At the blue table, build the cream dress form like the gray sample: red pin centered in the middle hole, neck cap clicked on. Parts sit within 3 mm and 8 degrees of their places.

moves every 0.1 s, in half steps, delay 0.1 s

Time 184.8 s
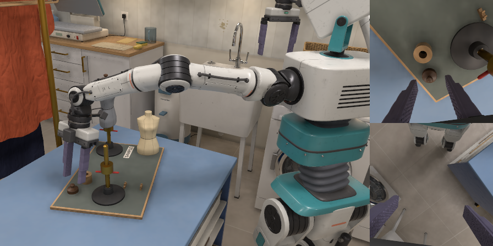C525 R600570571500600500405500469128e673517565 L423652459488598481584500446055e499560451

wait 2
L494518499
L491536496
L491544494
L493538493
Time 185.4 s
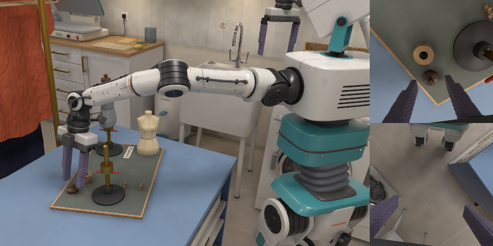C525 R600570571500600500405500469128e673517565 L422657458488598481584500446055e498564452

L495526495
L498514498
L498506500
L500502500
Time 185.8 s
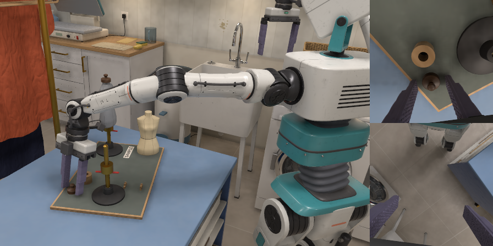C525 R600570571500600500405500469128e673517565 L421662457488598481584500446055e497569453

hold
L500500500500500502460
L500500500500500502460
L500500500500500500460
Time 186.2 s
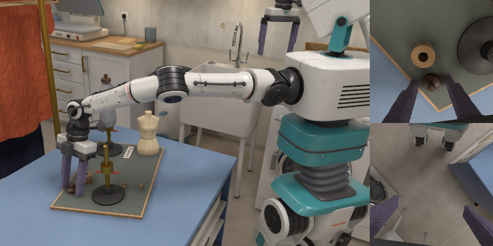C525 R600570571500600500405500469128e673517565 L421663457487597481584500446055e497568453

hold
L500500500500500500460
L500500500500500500490
L500500500500500500490
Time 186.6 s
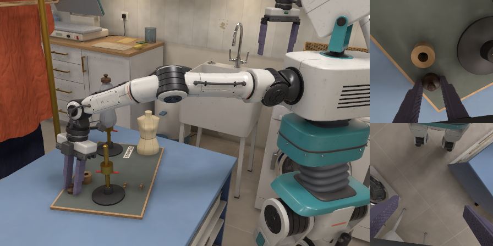C525 R600570571500600500405500469128e673517565 L421663457488597481584500446034e497568453

L500500502500500500490
hold
L500500500
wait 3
L500482500
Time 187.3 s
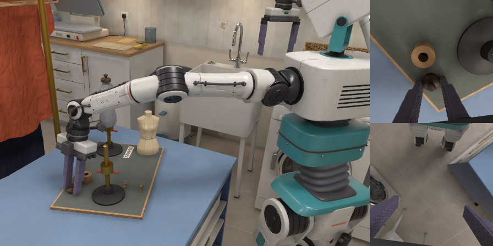C525 R600570571500600500405500469128e673517565 L421663457488597481584500446034e497568453

L503460505
L515436519500506500500
L530424536500512498500e518424491
L548430556500518498500e524418490
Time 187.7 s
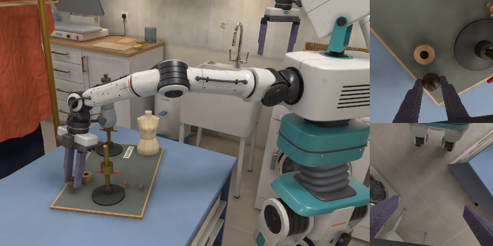C525 R600570571500600500405500469128e673517565 L422655459487597481583501445034e498562452

L561444575500524498500
L566450582502528498500
L566450582503528496500
L566450582503528496500
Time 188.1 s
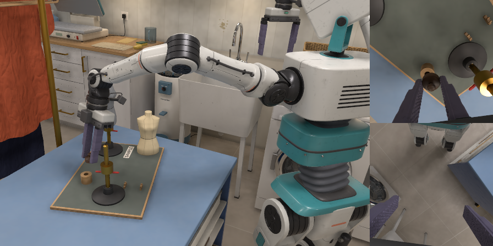C525 R600570571500600500405500469128e673517565 L435641474484597484572500431034e504545449

L563450584500528498500
L565450584500526498500
L566450582500526498500e515470509
L564450582502528500500e512472512
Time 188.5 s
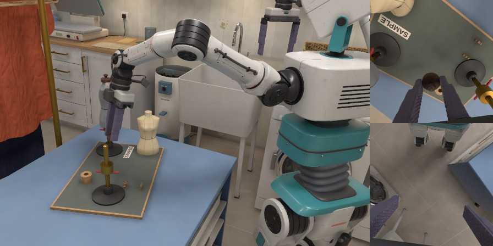C525 R600570571500600500405500469128e673517565 L449630493482598487557500418034e509537449

L564450582500528500500e508478514
L564450582500526500500e505482517
L564454580500526498500e504484523
L556458570500524498500
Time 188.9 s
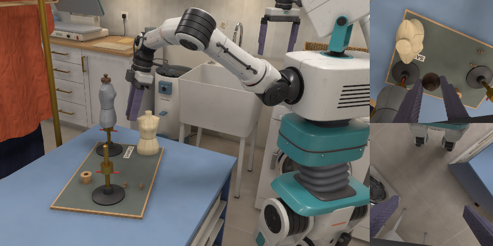C525 R600570571500600500405500469128e673517565 L463618511479597491538500408034e511531453

L544466555500518500500
L529478538502512500500
L516486521502508498500
L508494512
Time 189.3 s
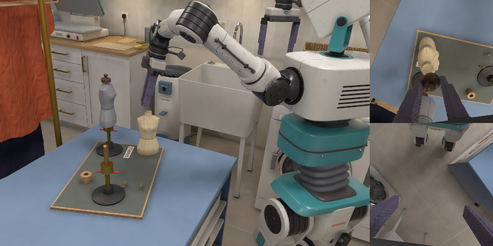C525 R600570571500600500405500469128e673517565 L473611523478597494525500403034e511528458

L503498507500502500500
hold
hold
hold
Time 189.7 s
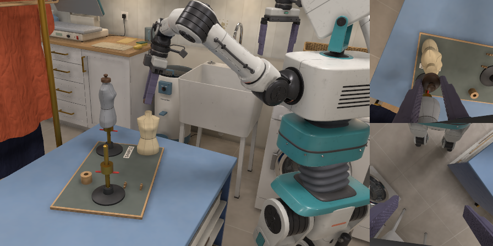C525 R600570571500600500405500469128e673517565 L474610525478597495522500403034e511528458

L502514498
L502528498
L503536496
L501538496
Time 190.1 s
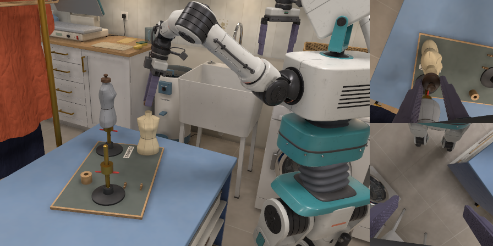C525 R600570571500600500405500469128e673517565 L475613525478597495522500403034e511529458

L500530498
L500518500
L502512500
L502510500
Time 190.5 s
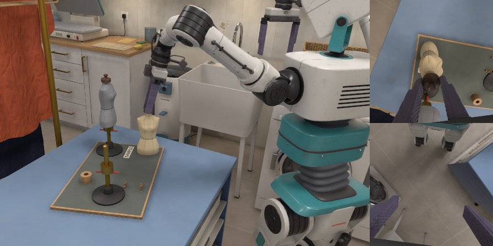C525 R600570571500600500405500469128e673517565 L475619524478597495522500403034e509531459

L500512500
L498512500
L498516498
L498520498
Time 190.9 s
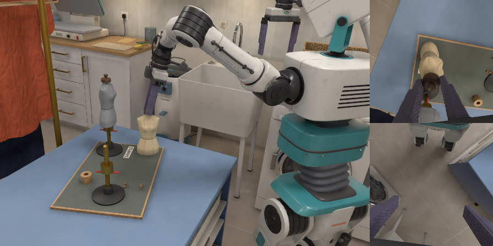C525 R600570571500600500405500469128e673517565 L475620524477597495522500403034e509531459

L498518498500500498500
hold
hold
L500494498
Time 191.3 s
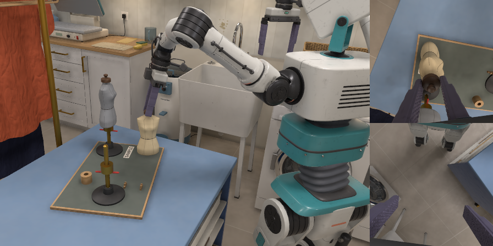C525 R600570571500600500405500469128e673517565 L475622524478597496522501403034e508532459

L497476493500496500500
L489458471502484500500e522478482
L480450443500470500500
L473452419500456500500
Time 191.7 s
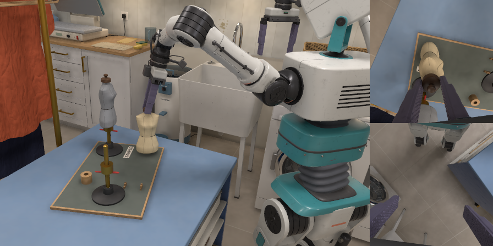C525 R600570571500600500405500469128e673517565 L474617521478597495528501404034e511530456

L467458406500448502500
L464456401498444502500
L466450402498444500500e524490470
L471442409498444500500e518498471
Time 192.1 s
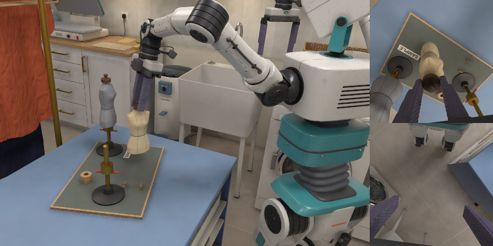C525 R600570571500600500405500469128e673517565 L467607502481597487561501421034e518525448

L473432417498444500500e510504478
L475420428498446502500e507502487
L478412437498450502500e509488504
L481406441498452500500
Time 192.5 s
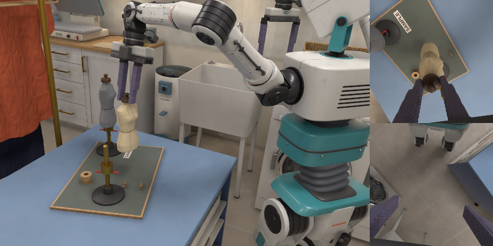C525 R600570571500600500405500469128e673517565 L461592483489598481588501453034e521526442

L482408444498454500500
L477432430498458502500
L471458417500466502500
L471480419500476500500e497500506
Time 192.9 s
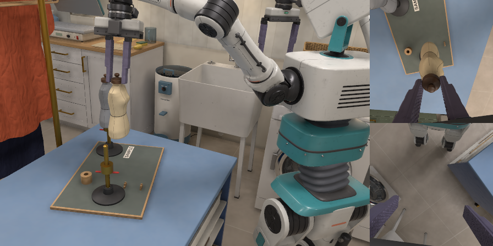C525 R600570571500600500405500469128e673517565 L457574469497597478599501487034e522522446

L474494432498482500500e495502505
L482502456498490502500e496504501
L490506478498496502500e498506498
L496506491
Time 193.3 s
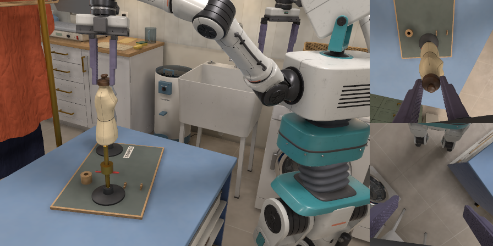C525 R600570571500600500405500469128e673517565 L451572455500598478600500501034e521523446

L498506498
hold
hold
hold
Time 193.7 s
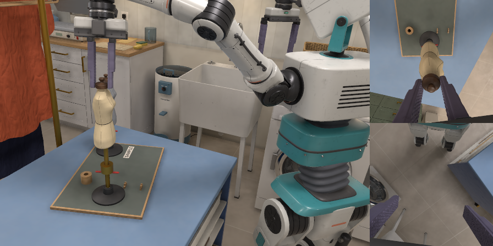C525 R600570571500600500405500469128e673517565 L451573453500597477600501502034e521524446

L502506500
L502512500502498500500
L500514500
L500516500
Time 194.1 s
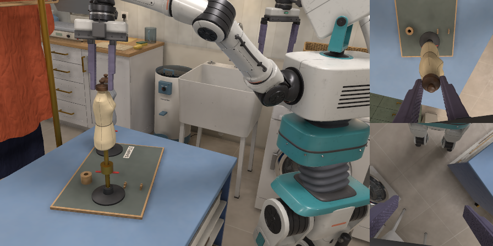C525 R600570571500600500405500469128e673517565 L451575453500598478600501503034e521524445

L500518502
L500520502
L502532500
L502542500
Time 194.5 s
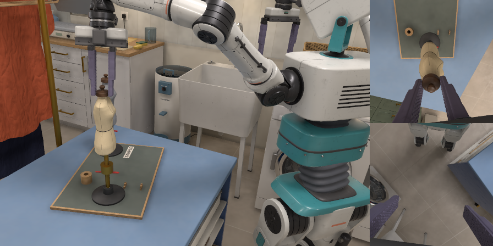C525 R600570571500600500405500469128e673517565 L451579453500597478600501503034e521525443

L500548502
L500546502
L500534502
L500522500
